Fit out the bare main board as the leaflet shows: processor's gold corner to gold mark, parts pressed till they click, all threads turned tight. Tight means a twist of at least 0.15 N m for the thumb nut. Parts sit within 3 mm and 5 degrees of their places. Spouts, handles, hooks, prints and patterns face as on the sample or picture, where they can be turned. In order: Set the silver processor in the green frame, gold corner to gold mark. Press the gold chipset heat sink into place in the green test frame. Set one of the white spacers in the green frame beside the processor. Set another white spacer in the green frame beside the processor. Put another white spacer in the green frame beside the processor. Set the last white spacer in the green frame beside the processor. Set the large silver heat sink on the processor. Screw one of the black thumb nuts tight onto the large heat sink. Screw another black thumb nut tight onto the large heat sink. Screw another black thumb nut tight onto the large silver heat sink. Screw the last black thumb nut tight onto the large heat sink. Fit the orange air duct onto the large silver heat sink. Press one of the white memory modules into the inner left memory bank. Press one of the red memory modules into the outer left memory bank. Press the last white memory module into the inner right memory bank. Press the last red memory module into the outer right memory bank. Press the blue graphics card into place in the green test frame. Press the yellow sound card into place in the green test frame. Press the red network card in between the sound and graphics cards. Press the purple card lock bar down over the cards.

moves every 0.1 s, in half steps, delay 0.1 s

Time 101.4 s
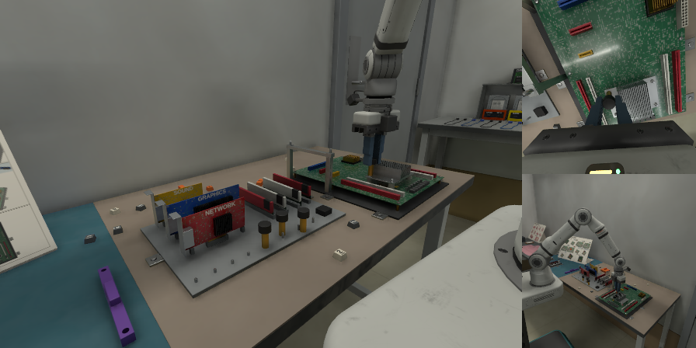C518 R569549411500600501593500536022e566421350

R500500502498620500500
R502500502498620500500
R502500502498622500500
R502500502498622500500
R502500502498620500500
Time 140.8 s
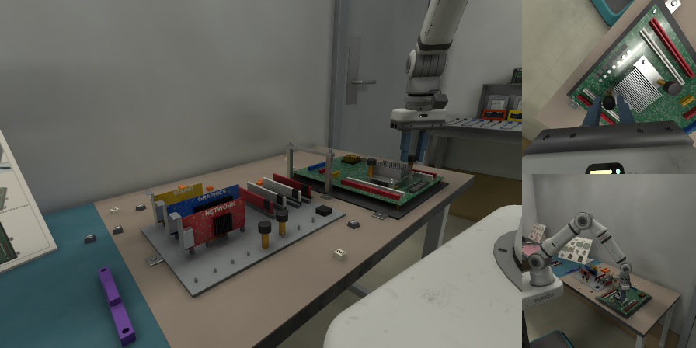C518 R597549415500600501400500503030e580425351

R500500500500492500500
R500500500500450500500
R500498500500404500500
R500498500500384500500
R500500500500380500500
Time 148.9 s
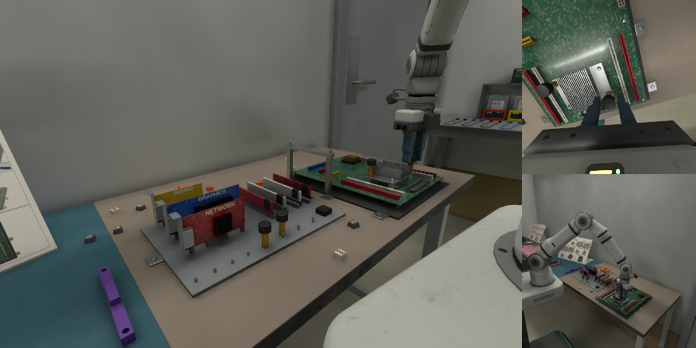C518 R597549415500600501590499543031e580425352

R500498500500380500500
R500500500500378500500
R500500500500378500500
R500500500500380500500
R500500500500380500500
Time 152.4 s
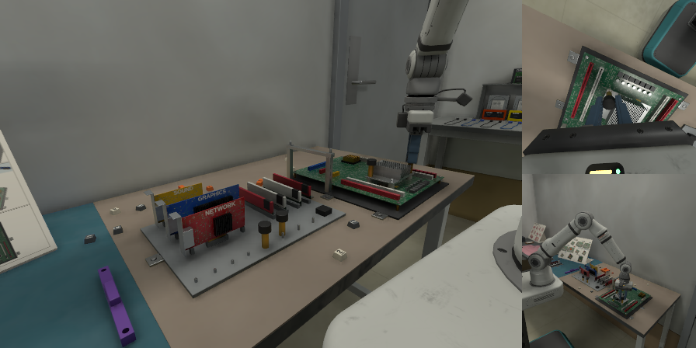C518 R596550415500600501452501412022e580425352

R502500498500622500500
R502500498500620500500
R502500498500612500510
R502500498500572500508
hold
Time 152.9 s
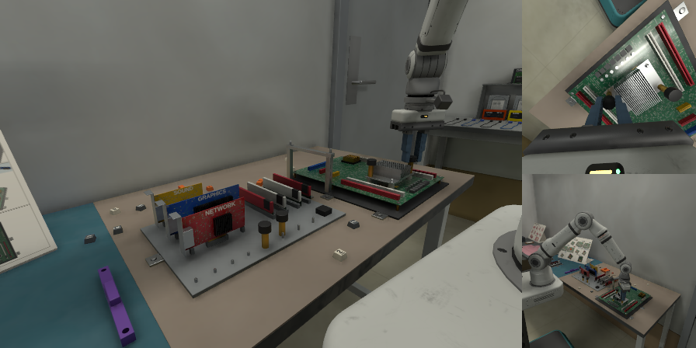C518 R596550415501600501400501498022e580425352

R502500498500504500500
R500498500500492500500
R498498500500452500500
R500500500500408500500
R500500500500386500500
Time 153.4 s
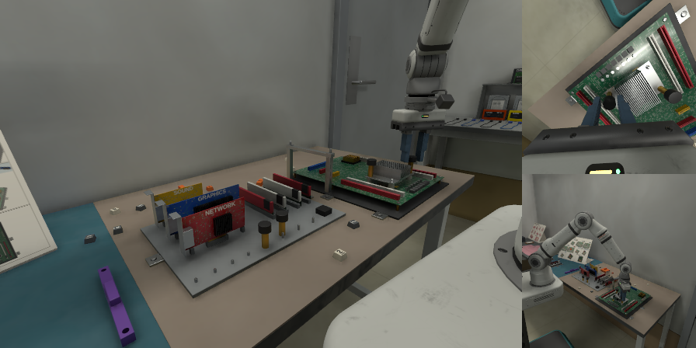C518 R597549415501600501402501479030e580425351

R500500500500382500500
R500500500500382500500
R500500500498382500500
R500500500498382500500
R500500500500382500500
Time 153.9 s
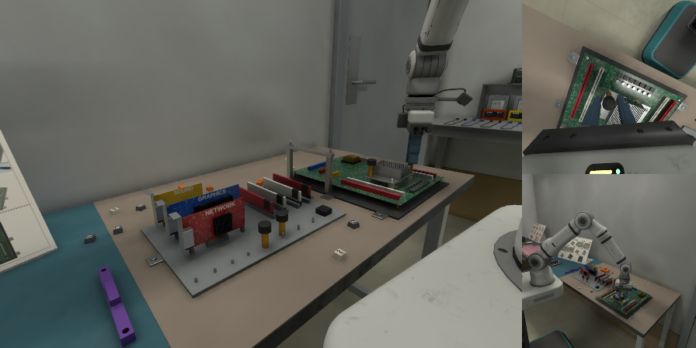C518 R597550415501600501463501407030e580425352

R500498500500382500500
R500498500500382500500
R500500500500382500500
R500500500498382500500
R500500500498382500500
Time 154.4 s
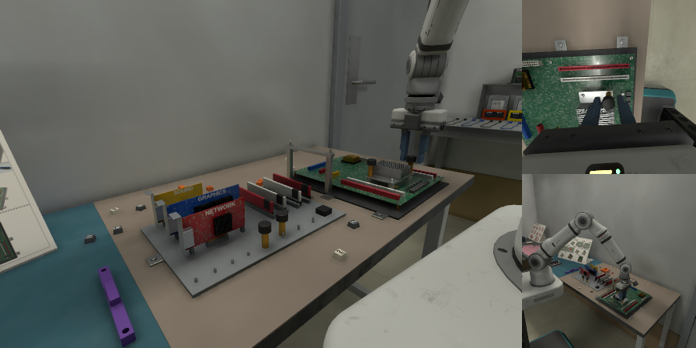C518 R597550415501600501574500433030e580425351

R500500500500382500500
R500500500500382500500
R500498500500382500500
R500500500500382500500
R500500500500382500500
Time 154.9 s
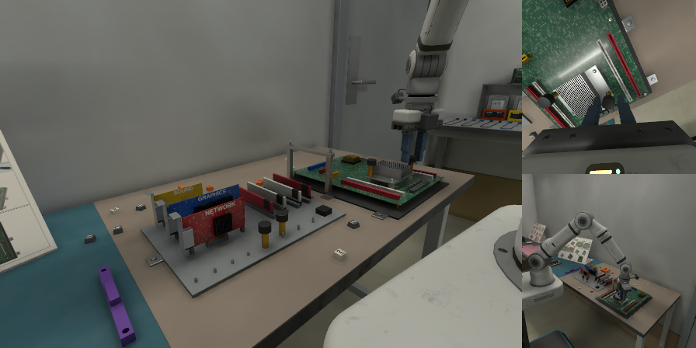C518 R597549415500600501593499536030e580425352

R500500498500382500500
R500500500500382500500
R500500500500382500500
R500500500500382500500
R500498500500382500500
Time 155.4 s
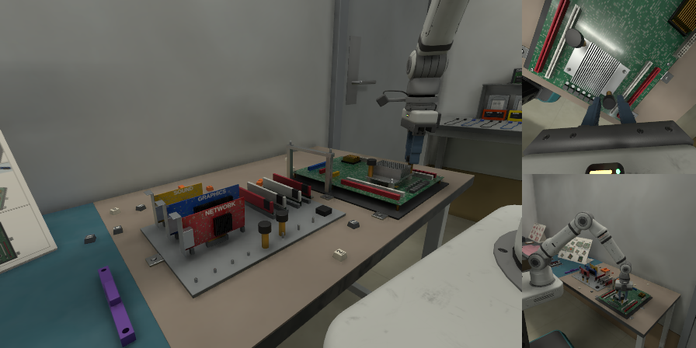C518 R597550415500600501511499599030e580425352

R500498500500390498470
R500500500500430498500
R500500500500474500500
R500500498
hold
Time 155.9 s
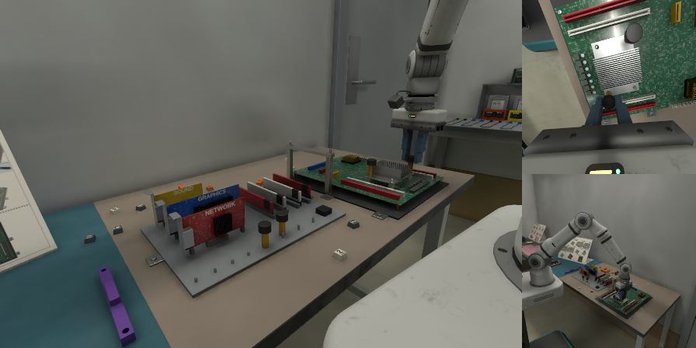C518 R597549415501600501449499586022e580425352

hold
R500500498500550500500
R500500498500598500500
R500500498500618502500
R500500498500620502500
R500500498500618500500
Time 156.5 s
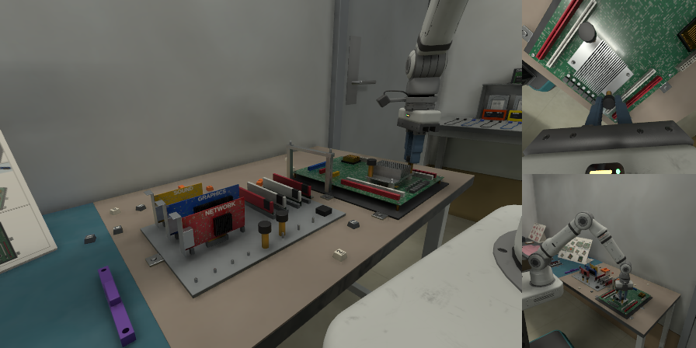C518 R597549415501600501515499599022e580425352

R500500498500618500500
R500500498500620500500
R500500500502620500500
R500500500502620500500
R500500500502620500500
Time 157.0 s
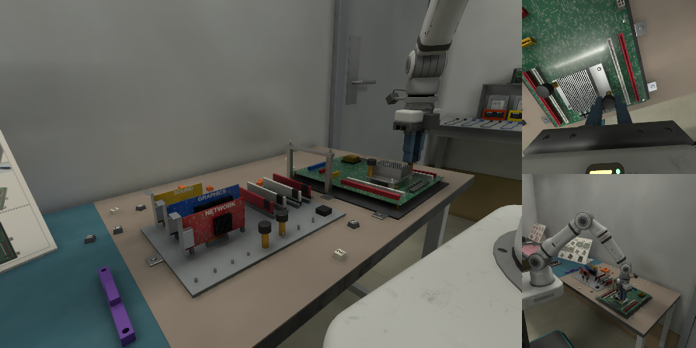C518 R597550415501600500595499532022e580425352

R502500500502620500500
R502500500502620500500
R502500500500620500500
R502500500500620500500
R502500500500620498500
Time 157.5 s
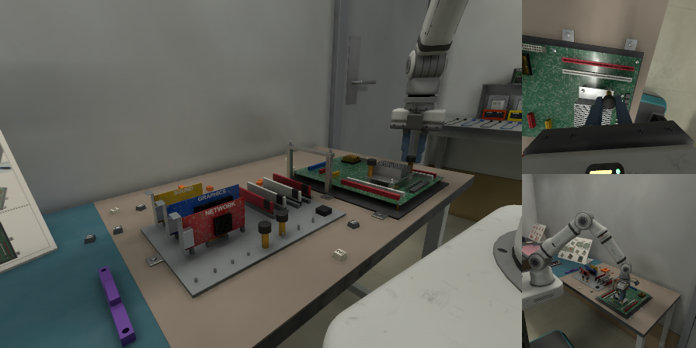C518 R596550415500600501571500430022e580425352

R502500498500622498500
R502500498500622498500
R502500498500616498500
R502500498500590500500
R502500498500560500500
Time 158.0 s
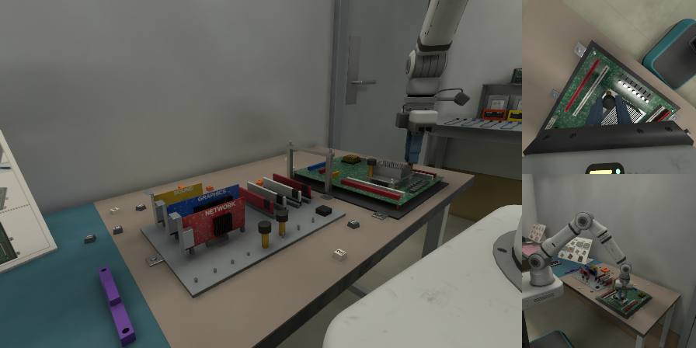C518 R596550415500600501474501403022e580425352

R502500498500546500500
R502500498500544500500
R502500498500544500500
R502500498500544500500
R502500498500544500500
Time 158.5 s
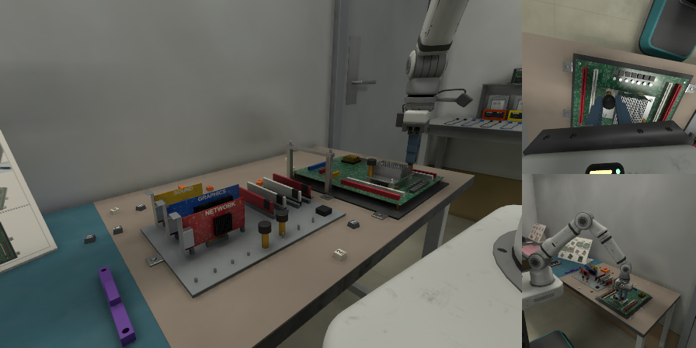C518 R596550415500600501442501419022e580425352

R502500498500544500500
R502500498500544500500
R500500498500544498500
R500500498500544498500
R500500500500542500500
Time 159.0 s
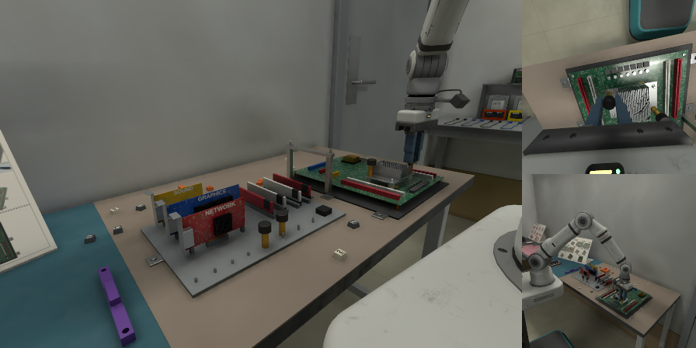C518 R597550415500600501414501448022e580425352

R500500500500530500500
R500500500500518500500
R500500500500512500500
R500500500500512500500
R500500500500512500500
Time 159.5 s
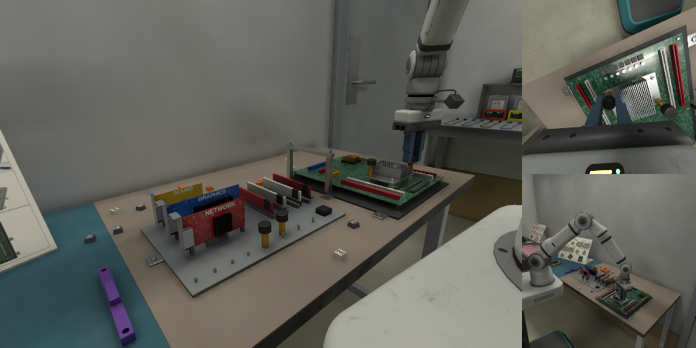C518 R597550415500600501407501463022e580425352

R500500500500512500500
hold
hold
R500500500500506500510
R500500500500504500507
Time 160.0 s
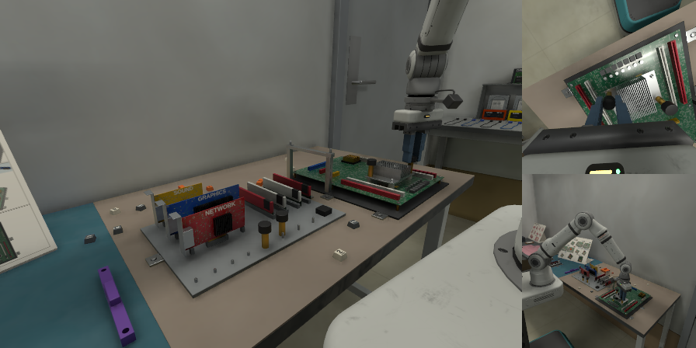C518 R597550415500600501406501467022e580425352

hold
hold
hold
hold
R500490500
R500478500
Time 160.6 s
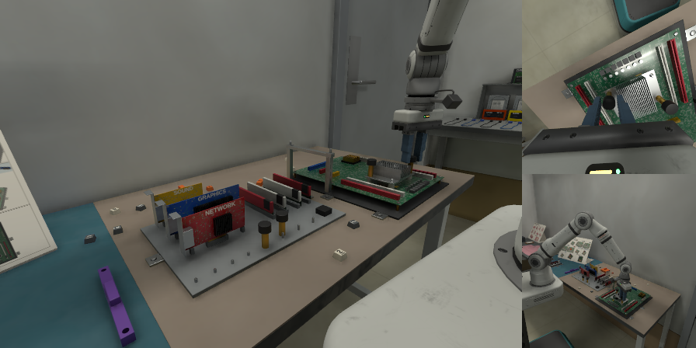C518 R597550415500600501405501469029e580425352

R497468495500496500500
R489466490500488500500
R469476479500470500500
R446490466500448500503
R424498451500428500500
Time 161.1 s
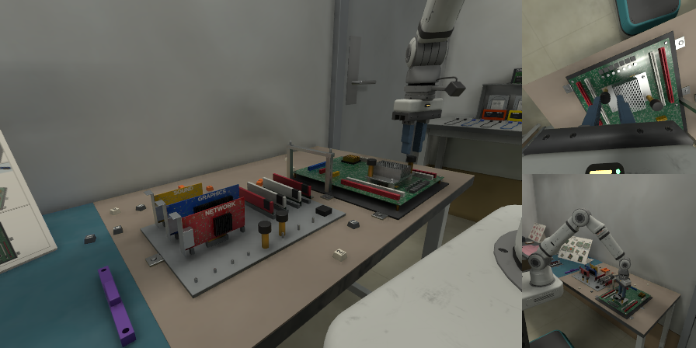C518 R593543413500600501409501459029e578420347

R407500441500412500500
R400498435498404502500
R400498433498402502500
R400500433500402502500
R400500433500404500500
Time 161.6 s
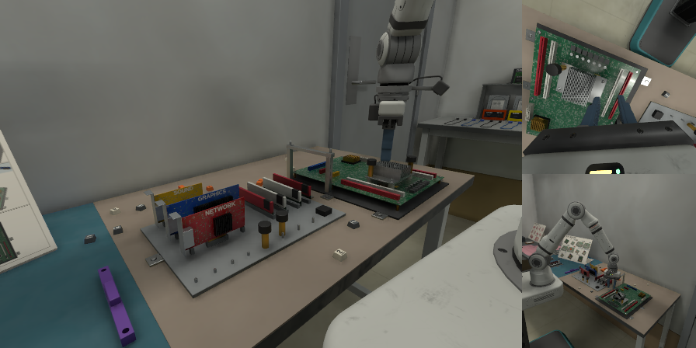C518 R569543397500600501467501406032e565412339

R398500435500404500500
R398500435498402502500
R400500433498402502500
R400498435500402502500
R400498435500402500500
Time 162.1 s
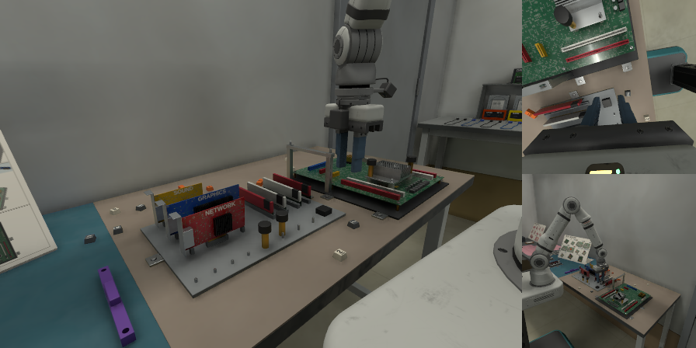C518 R542543379500600501555501416032e551406330

R400500435500404500500
R402502438500406502500
R407504441498410502500
R424518453498428502500
R444532466500448502500
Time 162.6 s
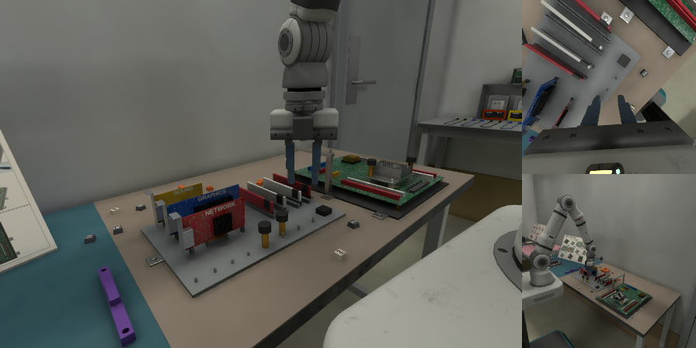C518 R516543362500600501599500490032e538404321

R470532482500470502500
R487524492500488500500
hold
hold
hold
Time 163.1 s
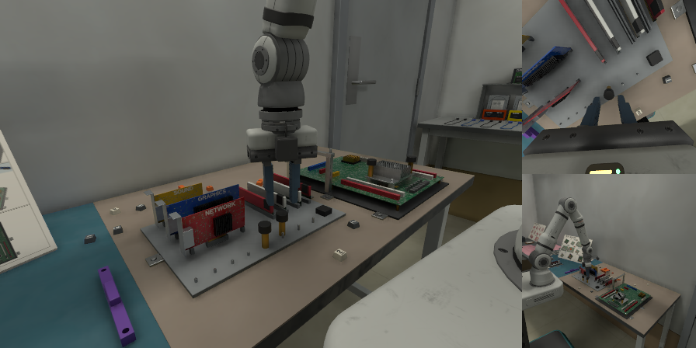C518 R507550357500600501599500516032e531408324

R502500500
hold
hold
R500500500
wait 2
R500502500
R500506500
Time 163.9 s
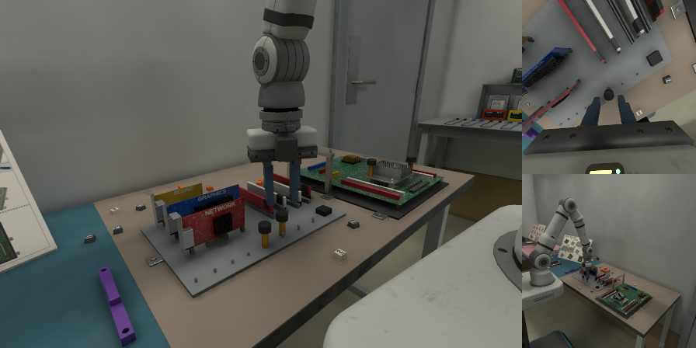C518 R508550357500600501599500516032e531408324

R500516500500500502500
R500526500
R500532500
R500530500
R500520500
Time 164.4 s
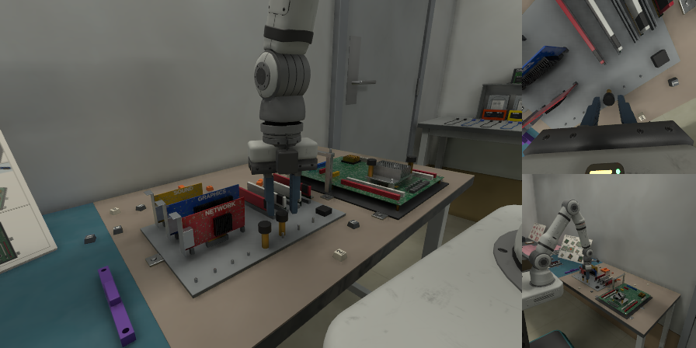C518 R508556357499600501599501516032e528411328

R500510500
hold
hold
R500500500500500500486
hold
hold
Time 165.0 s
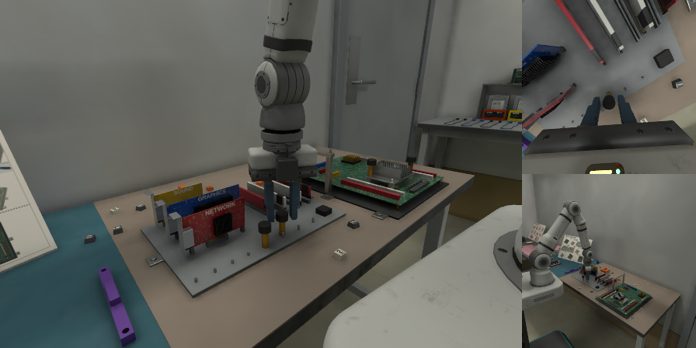C518 R508558357499600501599501516032e527413330

hold
hold
R500498500500500500495
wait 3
R502490500500498500500
R506476503500494500500
R519452511500480500500
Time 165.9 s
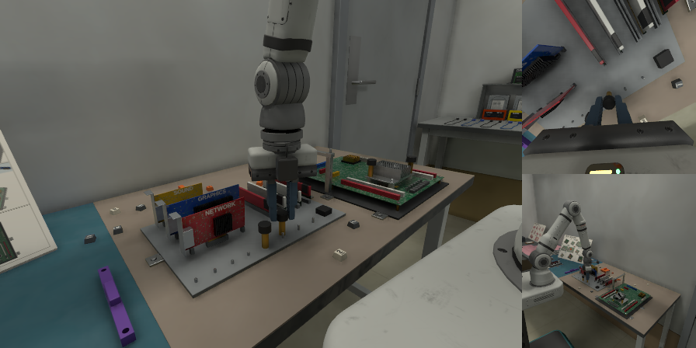C518 R508557357499600501599501516022e527412329

R535434521500462500500
R560438535498438500500
R578454545498418500500
R589476555500406500500
R593492557500402500500
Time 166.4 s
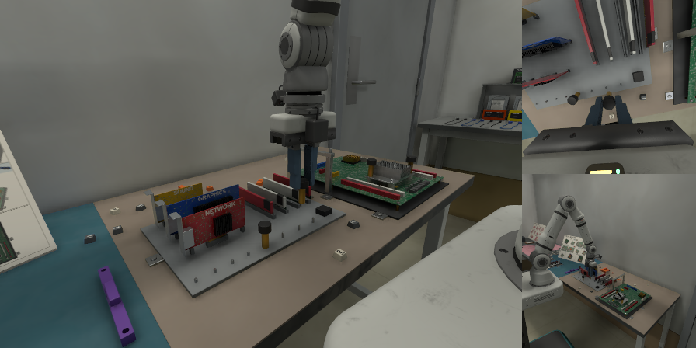C518 R520544364499600500582501557022e540405323

R595500558500400498500
R595502558500398498500
R595500558502398500500
R597500558502398500500
R597502558502398498500
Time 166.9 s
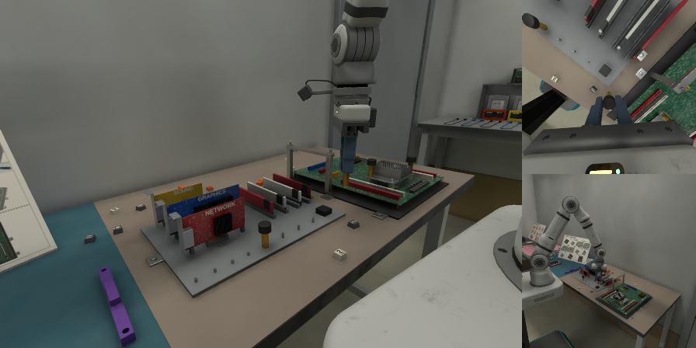C518 R542542378499600499512501599022e553406330

R595502558502400498500
R593500557502402500500
R589502555502406500500
R573506545502420500500
R554510532500440498500
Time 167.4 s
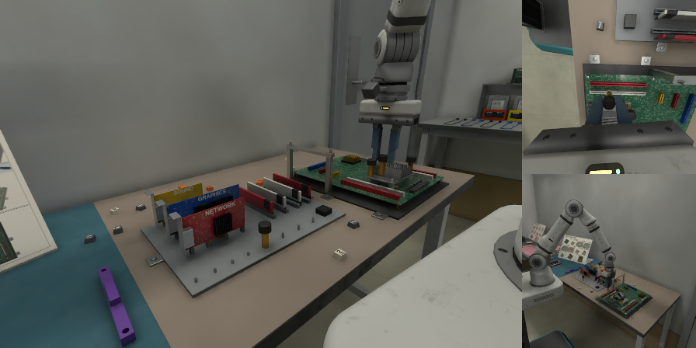C518 R570542395500600501422499563022e566411338

R531514521500466498500
R513518510502486500500
R502512502502494500500
R500504498500498500500
hold
